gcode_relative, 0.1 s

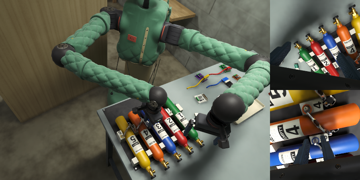R 733 218 66, 0 0 -100, -70 -71 0, 27. L 826 426 222, 0 0 -100, 0 -100 0, 110. Camera 1208 184 832, -65 -8 -76, -26 96 12

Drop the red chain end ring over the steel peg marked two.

T1 G91 G1 X-12.3 Y-2.6 Z9.9 A0.0 B0.0 C0.7 S26.6
